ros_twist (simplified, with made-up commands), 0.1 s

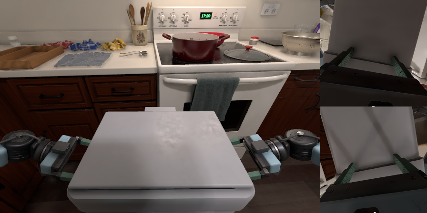R 517 -226 763, -1 93 -36, -100 -1 0, 110. L 515 223 763, 1 -93 -37, 100 1 0, 110. Base. Head 0 35. Camera 246 0 1174, 81 0 -58, 0 -100 0

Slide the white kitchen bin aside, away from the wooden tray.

right_twist: {linear: {x: 0.000, y: 0.000, z: 0.000}, angular: {x: 0.00, y: 0.00, z: 0.00}}
right_gripper: {position: 0.110}
left_twist: {linear: {x: 0.000, y: 0.000, z: 0.000}, angular: {x: 0.00, y: 0.00, z: 0.00}}
left_gripper: {position: 0.110}
cmd_vel: {linear: {x: 0.000, y: -0.032}, angular: {z: 0.00}}
head: {pan: 0.00, tilt: 0.00}
